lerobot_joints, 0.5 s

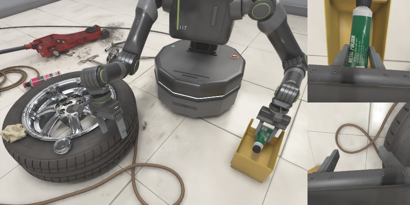R joints 51 8 67 25 -101 24, 685 -146 311, 20 27 -94, -12 -95 -30, 90. L joints -13 40 117 41 -81 -1, 368 385 156, 28 -9 -96, -26 -97 2, 44. Torso joints 95. Camera 1028 186 868, -66 -32 -68, -40 92 -4
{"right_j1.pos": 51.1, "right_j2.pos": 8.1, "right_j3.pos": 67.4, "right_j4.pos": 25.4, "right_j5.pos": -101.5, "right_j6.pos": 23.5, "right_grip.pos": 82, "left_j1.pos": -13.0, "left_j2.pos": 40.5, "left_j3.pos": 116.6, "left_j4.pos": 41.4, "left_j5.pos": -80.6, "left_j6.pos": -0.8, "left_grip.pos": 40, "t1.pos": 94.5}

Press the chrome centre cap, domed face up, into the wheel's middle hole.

{"right_j1.pos": 51.5, "right_j2.pos": 9.0, "right_j3.pos": 66.1, "right_j4.pos": 12.6, "right_j5.pos": -99.3, "right_j6.pos": -25.0, "right_grip.pos": 82, "left_j1.pos": -15.3, "left_j2.pos": 40.9, "left_j3.pos": 117.4, "left_j4.pos": 39.2, "left_j5.pos": -78.8, "left_j6.pos": 1.9, "left_grip.pos": 34, "t1.pos": 94.6}
